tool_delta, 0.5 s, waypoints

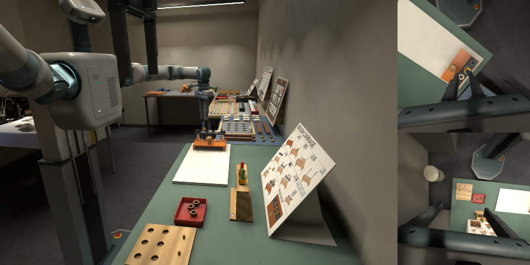R -132 15 524, 0 100 0, 20 0 98, 128. L 24 320 1299, 0 100 0, -58 0 81, 29. Base. Camera 528, -1 30 95, 100 3 0

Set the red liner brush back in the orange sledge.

R499499501 L580317497500500500500 B500500500
